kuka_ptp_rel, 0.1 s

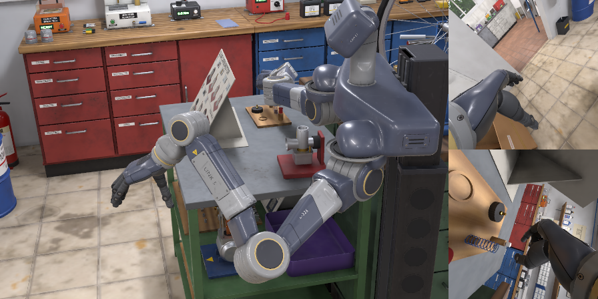R joints 69 82 90 27 -33 -34 -131, 204 -969 98, -28 -79 -54, 94 -33 0, 18, tips 15 23 124, 15 70 125, 6 44 74, -10 40 66, -21 39 59. L joints 39 77 -43 93 58 -98 24, 555 199 243, 5 -8 -100, -98 19 -7, 96, tips 15 12 123, 21 -106 124, 4 -106 125, -13 -107 122, -28 -104 102. Torso joints 481. Base. Camera 327 1353 900, 3 -91 -42, -100 -2 -4

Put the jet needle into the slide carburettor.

R: PTP_REL {A1 -0.04, A2 -0.17, A3 0.03, A4 0.06, A5 0.27, A6 0.07, A7 -0.25}
R: GRIP(18.6)
